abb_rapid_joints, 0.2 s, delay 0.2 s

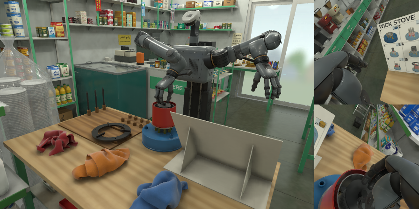R joints 108 27 -94 81 -104 77 -84, 556 93 242, 0 0 -100, 96 -28 0, 26, tips 17 25 124, 25 68 125, 6 68 125, -13 40 66. L joints 71 139 -74 116 -91 59 -132, 399 522 332, 0 0 -100, -70 -71 0, 96, tips 17 13 122, 29 -106 123, 6 -107 125, -18 -107 121. Torso joints 683. Camera 1417 636 579, -78 -53 -33, -57 82 2
T_ROB_R: MoveAbsJ [108.4,27.0,-93.6,81.5,-104.3,77.4,-83.6], vmax, fine, tool0;
T_ROB_R: g_MoveTo 26.2;
T_ROB_R: Set_thumb [16.9,25.4,123.7];
T_ROB_R: Set_index [25.5,68.3,124.7];
T_ROB_R: Set_middle [5.6,67.8,125.0];
T_ROB_R: Set_ring [-13.1,40.4,65.9];
T_ROB_L: MoveAbsJ [70.8,138.6,-74.4,116.3,-91.3,59.1,-131.7], vmax, fine, tool0;
T_ROB_L: g_MoveTo 96.0;
T_ROB_L: Set_thumb [16.8,12.6,122.0];
T_ROB_L: Set_index [29.1,-106.0,123.5];
T_ROB_L: Set_middle [5.6,-106.9,124.6];
T_ROB_L: Set_ring [-18.0,-107.0,121.0];
Set_torso [682.9];

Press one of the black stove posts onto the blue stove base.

T_ROB_R: MoveAbsJ [109.8,33.8,-93.2,88.0,-103.4,78.3,-84.1], vmax, fine, tool0;
T_ROB_R: Set_thumb [16.9,25.5,123.8];
T_ROB_R: Set_index [25.4,68.4,124.6];
T_ROB_R: Set_middle [5.6,67.7,125.1];
T_ROB_R: Set_ring [-13.3,40.3,66.1];
T_ROB_L: MoveAbsJ [70.8,138.6,-74.3,116.4,-91.4,59.2,-131.6], vmax, fine, tool0;
